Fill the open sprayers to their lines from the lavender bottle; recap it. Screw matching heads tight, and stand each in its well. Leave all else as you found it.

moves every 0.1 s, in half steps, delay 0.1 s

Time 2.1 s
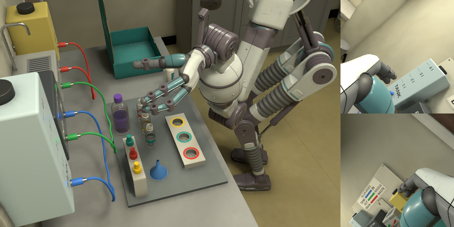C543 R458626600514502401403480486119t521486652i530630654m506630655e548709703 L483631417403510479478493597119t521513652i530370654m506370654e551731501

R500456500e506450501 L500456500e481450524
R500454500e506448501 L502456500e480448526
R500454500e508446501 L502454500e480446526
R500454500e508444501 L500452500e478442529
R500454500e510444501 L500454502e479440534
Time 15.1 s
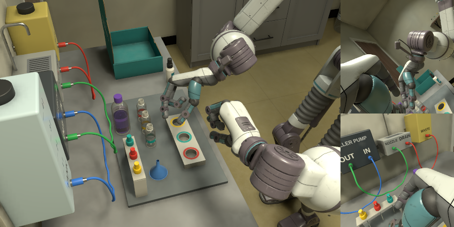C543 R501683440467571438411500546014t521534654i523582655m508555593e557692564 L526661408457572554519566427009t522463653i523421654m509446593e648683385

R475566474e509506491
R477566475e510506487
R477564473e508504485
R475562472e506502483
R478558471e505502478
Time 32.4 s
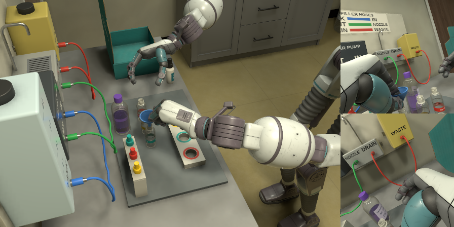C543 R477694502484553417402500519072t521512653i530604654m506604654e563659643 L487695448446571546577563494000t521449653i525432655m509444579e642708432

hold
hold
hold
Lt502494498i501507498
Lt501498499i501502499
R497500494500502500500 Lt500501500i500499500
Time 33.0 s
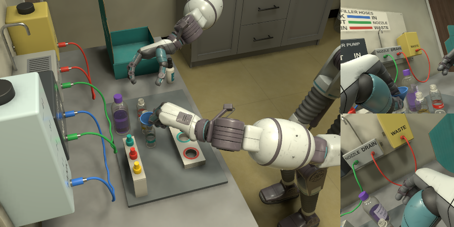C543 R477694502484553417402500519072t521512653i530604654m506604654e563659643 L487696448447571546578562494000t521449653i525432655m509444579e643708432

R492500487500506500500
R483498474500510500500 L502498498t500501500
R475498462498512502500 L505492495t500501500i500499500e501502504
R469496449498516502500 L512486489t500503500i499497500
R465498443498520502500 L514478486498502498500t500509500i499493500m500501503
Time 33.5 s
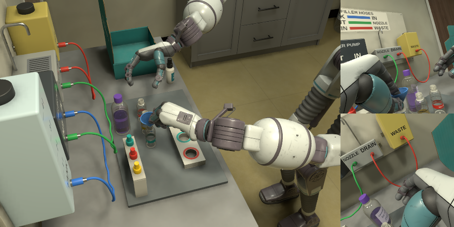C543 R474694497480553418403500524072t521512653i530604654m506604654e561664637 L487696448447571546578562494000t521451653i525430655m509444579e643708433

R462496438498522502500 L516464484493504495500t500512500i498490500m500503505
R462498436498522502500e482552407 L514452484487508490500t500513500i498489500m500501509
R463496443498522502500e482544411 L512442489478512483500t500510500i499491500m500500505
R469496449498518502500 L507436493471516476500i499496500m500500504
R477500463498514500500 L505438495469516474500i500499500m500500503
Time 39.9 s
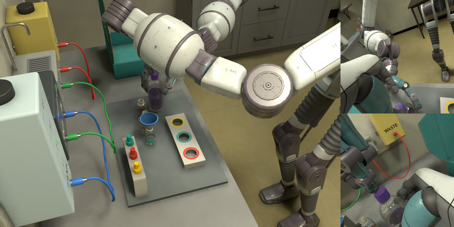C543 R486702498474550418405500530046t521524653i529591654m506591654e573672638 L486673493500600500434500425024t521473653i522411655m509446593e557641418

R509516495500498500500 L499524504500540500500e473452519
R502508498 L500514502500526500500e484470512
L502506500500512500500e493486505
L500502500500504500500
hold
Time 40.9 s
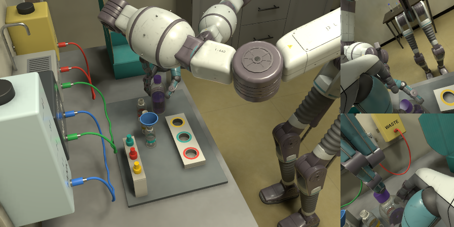C543 R488704497475550417404500529046t522524653i530591654m506591654e574674637 L486677494500600500416500445024t521473653i522411655m509446593e551630423

L498524500e495480493
L498530500e495478495
L498532500e496486497
L498526500e500496500
L498520500
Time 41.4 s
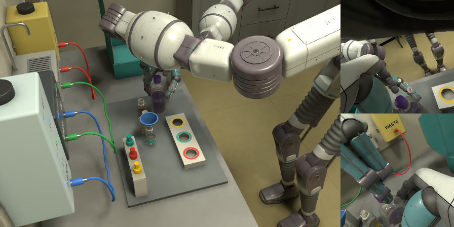C543 R488704497475550417404500529046t522524653i530591654m506591654e574674637 L485684494500600500416500445024t521473653i522412655m509446593e550626422

L500510500
hold
hold
hold
Lt501495500i501505500
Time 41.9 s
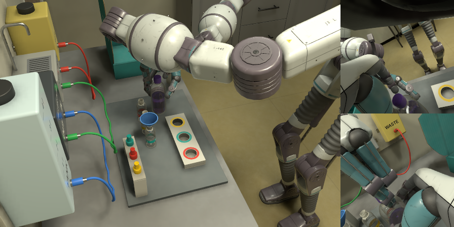C543 R488704497475550417404500529046t522524653i530591654m506591654e574674637 L485686494500600500416500445024t521473653i522411655m509446593e550626422

Lt501491500i501508500
Lt500489500i501511500
Lt500488500i501511500
Lt500498499i500503499
Lt502488495i502512495m500500497
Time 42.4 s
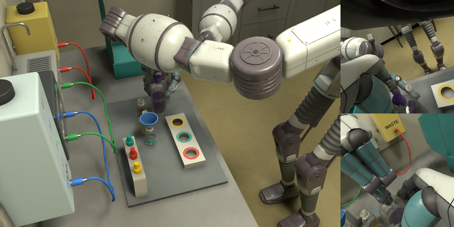C543 R488704497475550417404500529046t522524653i530591654m506591654e574674637 L485686494500600500417500445010t521464654i523422656m509446593e550626422

L500502500t503475490i504524489m500501496
Lt504467487i506530487
Li505528488m500500496
Lt504467488i504530488m500500496
Rt502537490i500478495m500491499 Li500530487m500500496
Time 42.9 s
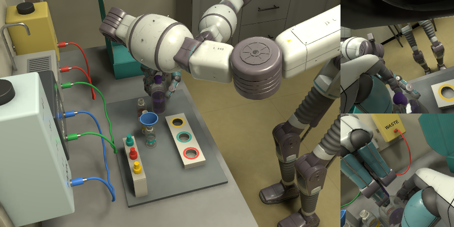C543 R488704497475550417404500529046t522523653i530590654m506590653e574674637 L485686494500600500417500445008t522463652i526423654m509446587e550626422

Lm500500496
Lm500500496
hold
Lm500500497
hold
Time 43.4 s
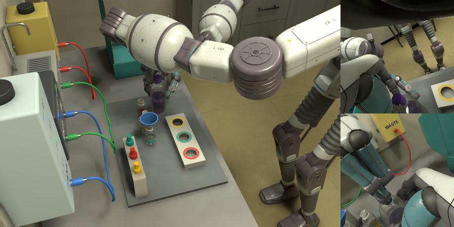C543 R488704497475550417404500529046t522524653i530591654m505591655e574674637 L485686494500600500416500445008t521463652i524423654m509446582e550626422

Lm500499498
R500502500500502498500 L500500500500494500500
R500502498500510498500 L500500500500456500500
R503502496500522500500 L498500500500412500500t506467488m500499499e544524417
R505502495500528500500t501536490m501489497 L501498496502386500500
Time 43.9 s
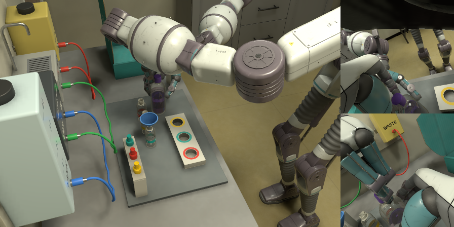C543 R488704497472550418406501533046t522524653i530591654m506591655e574675637 L485686494500600499428499430008t518462652i524424654m509445580e552627420

R507502495500530500500 L501498494504382501500e570524388
R505502497500528500500 L501496496504390501500t515468488i505528488
R504502499500528500500 L498496500504398501500t519468488i505527488
R504504499500526500500t504535490 L500496502504406503500e554496429
R501504496500524500500 L502496500504412503500
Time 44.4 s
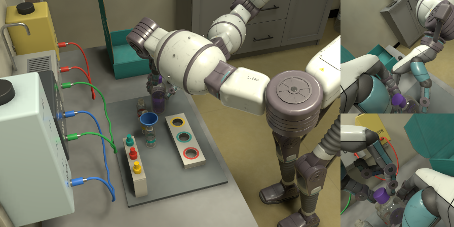C543 R489704497454551427415501553046t520525653i531591655m506592655e581686626 L485686494501600499513498401008t517463652i524425653m509444579e566632396

R501504494500522500500 L504498499504416503500i505527489e545530464
R501504494500522500500 L502498500504416501500e547584492
R501504494500522500500t506535490i499477494m500488496e511532449 L502498502502412500500e546618518
R499504494500524500500 L501498504500408502500e532600533
R499504492498524500500 L501498504500404502500
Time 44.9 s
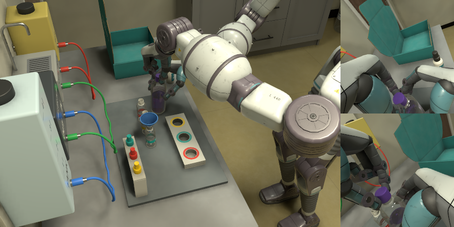C543 R489704497442551437427500568046t520525653i531591655m506592655e585694616 L485686493501600500577499436008t521463652i524424654m509444579e577644391

R501504490498526500500 L502496502498400502500
R501504490500528500500e511530431 L502498502498392500500
R501502490500528498500e508528428 L501498504498388500500
R501502492500520498500e504520444 L501496506498414502500
R499502494500510500500e502512468 L501496506498458502500
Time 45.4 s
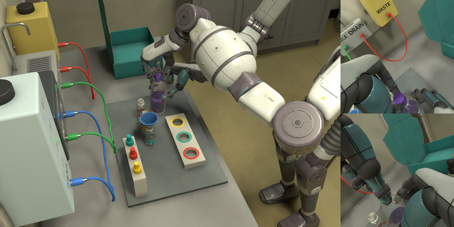C543 R489705496429551450443501582046t523526653i530592655m506592655e589701602 L485686493500600501598499520008t521462652i524424654m509444579e577658404

Re498504486
R501500494502502500500
hold
L499498504
Rt500533491i499474494 Lt505478493i503519493
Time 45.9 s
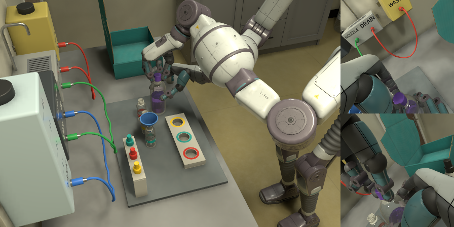C543 R489705496428551453446501584046t524526653i530593655m506592654e589703598 L485686493499600500596501529008t522462652i524424654m509444579e575660409

L499498504500502498500t501495499i500505499
L501498504500504498500t500501500i500499500
L500498502500504498500
R498502498500496500500 L500500502500518500500t501500500
R498502500500486500500 L500502500500556500500t501500500i500500499
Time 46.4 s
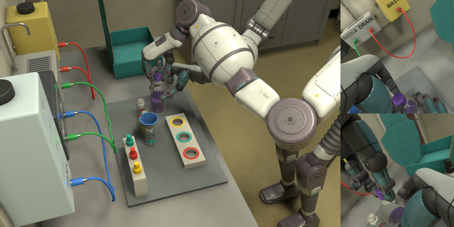C543 R489705496428551453446501584046t524526653i529593655m506592654e589703598 L485685493500600500596500527011t520465653i523421654m509444579e575660409

R497502504502476500500 L500502500500592500500t501503500i500498500e528462425
R495502503502474500500 L500500498500606500500t501504499i500497499
R495502505502474500500t499535490 L498500498502604500500i500498500
R495502505500476500500e482470558 L498502500504598499500t500502500e502448452
R495500507500476500500 L498500500504594499500m500501505e482416457
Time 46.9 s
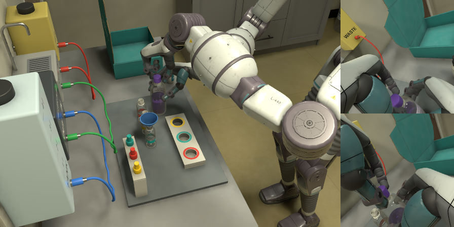C543 R489705496438551440431500572046t523524653i530591655m506591654e587698609 L486686493500600498588499452017t522468652i523418654m509444579e579651395

R495502505500478500500 L498498500504590499500i500499501m500502509e464390465
R495502505500478500500 L496500497502584500500t500500501m500502509e460400484
R495502505500478500500 L496500497502580498500i500498501m499500508
R495502505500478500500 L498500500502582498500i499499500m500500503
R495502505500478500500 L498500502500588498500m500500503
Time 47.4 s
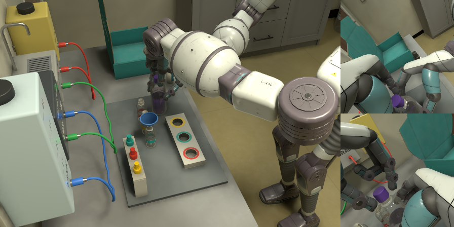C543 R489704496450550429418500558046t521524653i530591655m506591654e583691621 L485685493499600499531500405018t521469653i523416655m509446590e572631390

R494502503500478500500 L498502502500592498500m500500503e448496570
R494502503500474500500 L497502504498602498500
R494502503500472500500 L497500504498610498500
R493502505500470498500e467448548 L499502504498616498500e428472611
R493502505500472498500 L499498504498612498500
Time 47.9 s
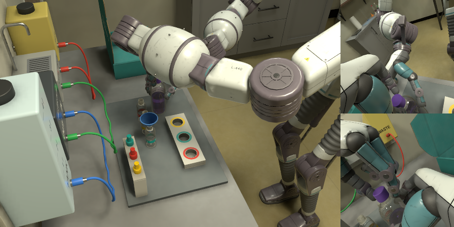C543 R488704496466550421408500540046t521525653i530591655m506591654e579682631 L485686494499600501448500414018t521469653i523415655m509446593e559631407

R495502503500480500500 L499496504496578497500
R500502502500490500500 L500498502496536497500
hold
hold
hold
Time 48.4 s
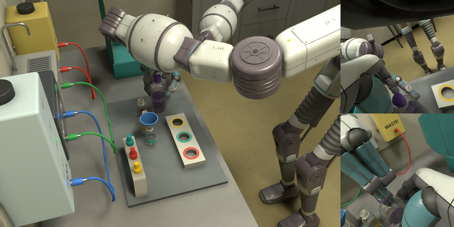C543 R488704497475550417404501529046t521525653i530591655m506591654e575675637 L485685494500600501416501445018t521469653i523415655m509446593e550626422

Lt500497500i501503500
L500500502500498500500t500493500i501507500
L500500500500496500500t500490500i501510500
Lt500497500i500505500
L500500500500498500500t500499500i500501500
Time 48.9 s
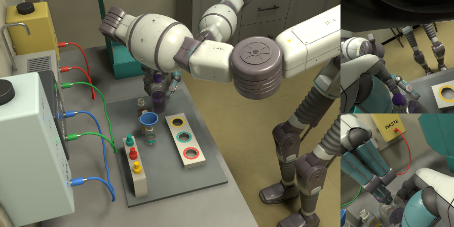C543 R488704497475550417404501529046t521525653i530591655m506591654e574674637 L485685494500600500417500444010t521464654i523422655m509446593e550626422

R498502500500502500500 L500502500500490500500t501487496i502513496m500500498
R500502498500512500500 L500502500500454500500t503473491i504525491m500500496e522510455
R503502496500522500500 L498500498500412500500t504463485i506534485
R505502495500528500500e524548457 L501498496502388500500m500500496e563526391
R505502493500530500500 L501498494502384500500t506464486i506533485m500500496
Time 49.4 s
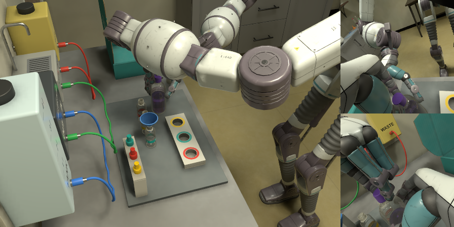C543 R488704497468550420407501538046t520525653i530591655m506591654e577678635 L485686494500600499445499416007t519462653i525424655m509446589e554628414

R503502494500528500500 L501498496504392503500t508465487m500500496
R501504496500526500500t504535490 L500498500504400503500t510465487m500500496e562502416
R501504496500524500500 L500498500504408503500
R501502496500524500500e517536452 L502498500502414500500t512465487i505532486m500500496
R503504494500522500500 L504498501504418501500e541532465
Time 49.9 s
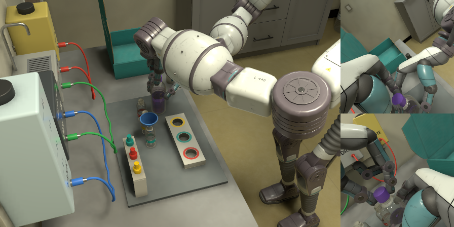C543 R489704497452551429417501556046t520525653i530591655m506592654e582688624 L485685493501600499530499405007t517462653i525424654m509446584e569630393

R501504494500522500500 L504496503502416502500m500500496e545580492
R501504494500522500500 L502498502502412502500t509465487i506531487m500499497e546618518
R501504494500524500500 L499498504500410502500e532600531
R499504494500526500500 L500498502500406502500
R501504490500526500500t505535490m500488497 L499496504498400502500
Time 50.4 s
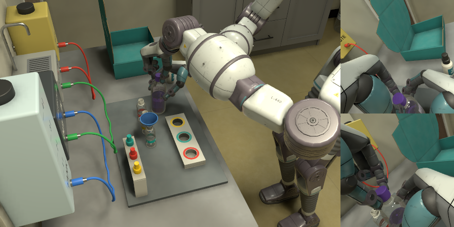C543 R489704497439550439429500571046t520525653i530591655m506592654e586696614 L485685493501600500587499450008t521463653i524424654m509445579e578647392

R501504490500526500500e511530433 L501498504500394502500
R501504490500528500500e507528430 L501498506498390502500t507466487i506530487m500499500
R501502492500522500500 L501496504498416502500
L501496506498456500500
L499498504498488500500
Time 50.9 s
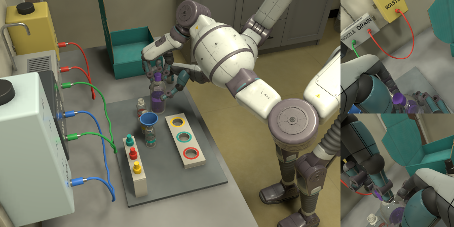C543 R489704496428550452445500583046t522526653i530592655m505592655e589703599 L485685493500600501596500528008t521463653i524424654m509444579e575659407

hold
hold
L500498502500502500500t505477493i504521493
Rt501533491i500474493 L500498502500504500500t501495499i501505499
L500498502500506500500t500501500i500499500
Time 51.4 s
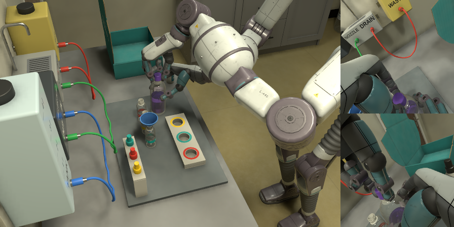C543 R489705496428550452445501584046t524525653i529592655m505591654e590703598 L485685493500600500596500529009t521463653i524424655m509444579e574659408

R500502498500498500500 L499498504500512498500
R498502500500490500500 L500500502500548498500e514478459
R498502502502480498500t500534490 L500502500500586500500t501500500i500500499
R495502503502474500500 L501502496500606502500t501503499i500498499
R495502503500474500500 L500502498502606500500t500506500i499494500m500502504
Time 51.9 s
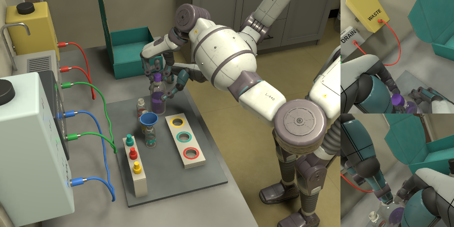C543 R489705496433551446438501579046t523524653i530591655m505590654e589701602 L485685493500600499599500489013t521465653i523420655m509444579e576655401

R495502505500474500500e484470560 L498500500502600500500t500505500i499494500m500500507e505448450
R495502507500476500500 L496500501504594499500t500502500i499496500m500500507e486420458
R495502507500476500500 L498500500504590499500i500499500m500500505e468392465
R495500507500478500500 L496498497502584498500i500501500m500500503e460392480
R495502505502480500500t499535490i500476494m501491498 L496500497502580498500m500500503
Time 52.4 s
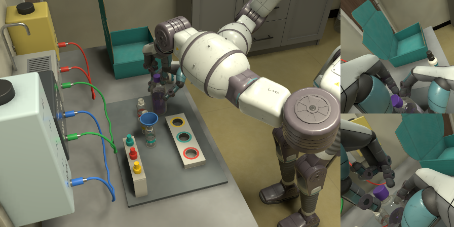C543 R489705496445550433423501564046t523524653i530591655m505590654e585694616 L486685494500600499558499419019t521469653i522414655m509445587e575638389

R495502505502480500500 L496502499502582498500m500500503
R495502505500478500500 L498502500502588498500e461502551
R493500505500476500500 L498500502500592498500m500500503
R493500505500474500500 L497500504498598498500
R493502505500472500500e471452549 L497502504498608498500m500500502
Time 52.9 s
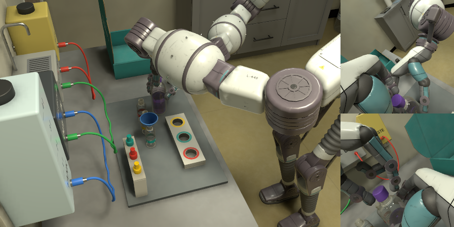C543 R489704496458551425413501549046t521524653i530591655m506591654e581686626 L485685493499600500488500401019t521469653i523415655m509445591e566631397

R493502505500472500500 L498500502498616500500m500500502e429472609
R491502505500472500500 L499498504498616500500
R494502503500478500500 L499496504498586498500
L500500502496542497500
R500502500
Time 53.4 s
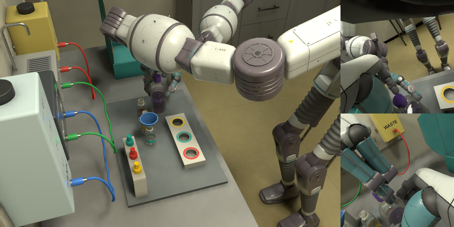C543 R488704497475551417405501530046t521524653i531591655m506591654e575675636 L485685494500600502417501444019t521469653i523415655m509445593e551626420

hold
hold
Lt500499500i500502500
L500500502500498500500t500495500i500505500
Lt500492500i501508500
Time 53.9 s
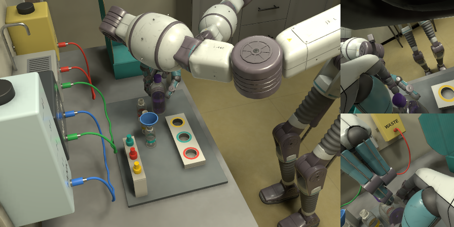C543 R488704497475551417404501529046t521525653i531591655m506591654e575674637 L485685494500600500417500445018t521469653i523416655m509445593e550626422

L500500498500498500500t500489500i501510500
L498500500500498500500t500498499i500502499
R498502500 L498500500500490500500t502488496i502511496m500501497
R500502498500510500500 L498502500500454500500t503476491i504523490m500501496e520510454
R503502496500522500500 L500500498500412500500t504468488i505530487
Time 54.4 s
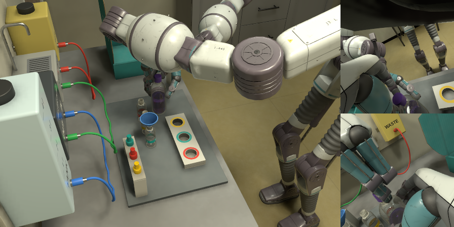C543 R488704497475551417404501529046t521525653i531591655m506591654e575674637 L485685494500600500420500440009t521464653i524423654m509446592e550626421

R505502495500528500500e528552457 L501498496502388500500m500500496e561524391
R505502495500530502500 L503496494504384501500t507467488i506529488m500500496
R503502496500528502500t503535490m500489497e525546451 L500496498504392501500m500500496e566508402
R503502496498526500500 L500498500504402501500m500500496
R501502496498524500500 L500498502504410501500t510468488m500500496
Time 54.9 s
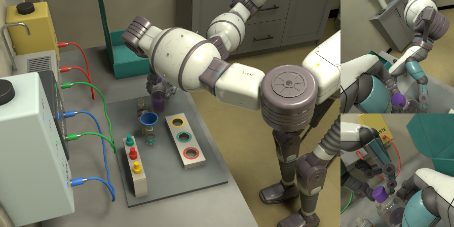C543 R489704497457551425413500550046t520525653i531591655m506592654e580685628 L485685493501600499499499400007t517462652i524424653m509446585e564630399

R503504496500522500500 L502498500504416503500
R503502494500522500500 L504498501504420503500t511468488m500500496e541524463
R503502494500522500500t505535490m500488497 L504496503502418502500e544570488
R501504494500522500500 L502498502502414502500e544610516
R501504494500524500500 L502498502500410502500m500498498e532602529
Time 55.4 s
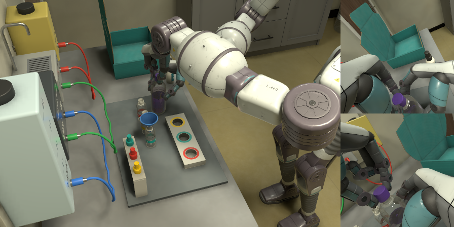C543 R489704497444551434424501565046t520525653i531591655m506592654e585693618 L485685493501600500566499425007t517462652i524424653m509446580e574634388

R501504492500524500500 L500498502500404502500
R501504490500526500500e510530439 L499496504500400502500
R501502490500526500500e509528435 L499496504500394502500t512467487i505528488
R501502490500528500500e510528429 L501496506498390500500
R501502492500522500500e510524441 L501498506498412500500
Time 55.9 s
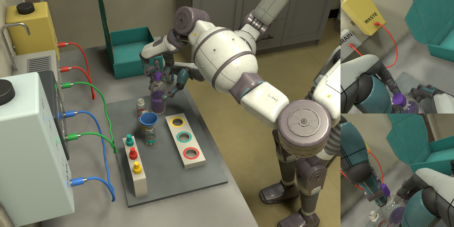C543 R489704496432551447439500579046t522526653i530592655m506592655e588700605 L485685493501600501600499500007t518462652i526424654m509444578e577653398

R501502492500512500500e505512466 L501498506498454502500
R501502494t503533491i499474493
Lt513469488i502530487
L499500504498500500500
hold
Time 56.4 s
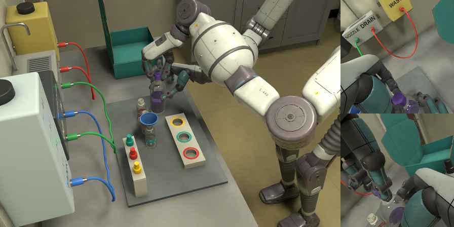C543 R489705496428551453445500584046t523526653i530593655m506592655e590703598 L486685493500600501595500530008t520462652i524424654m509444578e573657407

Li506529488
hold
L500498502
Rt501532491i499473493 L500496502
L499492504
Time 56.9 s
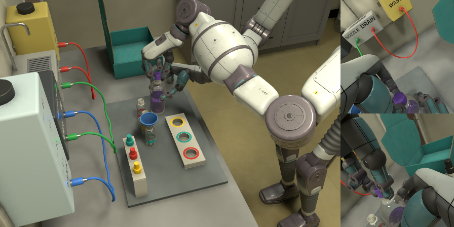C543 R489705496428551453445500584046t523526653i530593655m506592655e590703598 L486685493500600500595500530008t523462652i524423654m509444578e573657407

L499486504
L499480504
L500476502t505468487
L500474502
L498476500t501471490i504526490
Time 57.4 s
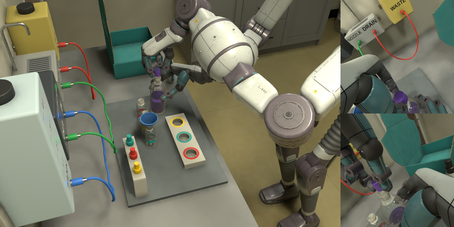C543 R489705496428551453445500584046t522526653i530592655m506592655e590703598 L486681493500600500595500530008t528461652i524423654m509444578e572656408

L498482500t498479493i503520493m500500499
L500488500t496486496i502514496m500500498
Lt496489497i502512496m500500499
Lt496489497
Li502513496m500500501
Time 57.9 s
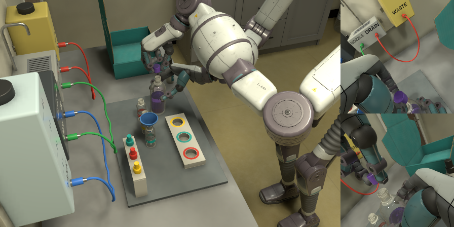C543 R489705496428551453445500584046t522526653i530592655m506592655e590703598 L486677493500600500595500530009t526462652i523422654m509444577e571654408

hold
hold
R500500498 L501498496
R502496498t501533491 L499496490
R505490495 L501494476
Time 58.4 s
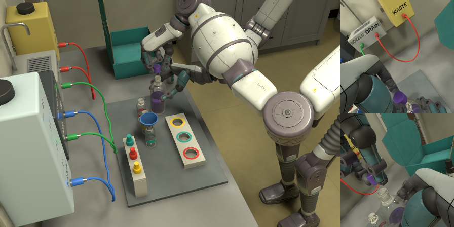C543 R489705496428551453445500584046t522526653i530592655m506592655e590703598 L486677493500600500595500530009t524462653i523422654m509444578e571654408

R509482493 L503492460500502500500
R516472488498498498500 L506490440500508500500e527486447
R524468485499494494500 L508492424500514500500t499487496m500500501e542482429
R533466480499490490500 L508498410500522500500t498486496i502515496e558480415
R542464475502486486500 L509504400500530500500e573480407
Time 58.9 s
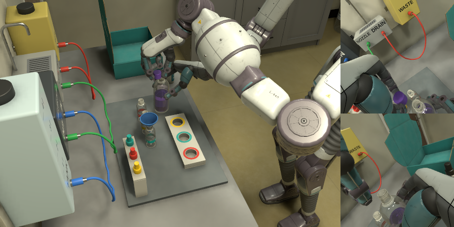C543 R493699493431553451443502582046t520525653i529591654m505592655e590704596 L487675480500600500597500523009t524462652i523422654m509444578e576652398

R548466472500482482500 L511510392500536500500t500486496e582476402
R550468470501478480500e486496498 L511512390502540500500t502482495i503519494
R544472472501478480500t504534491i500476494e482494500 L509512388502540500500t503479493i504522492
R536478473501478480500e478492497 L509510388502540500500t503476492i504526490
R523490477501478478500 L509514390500540500500t504472490i505528488
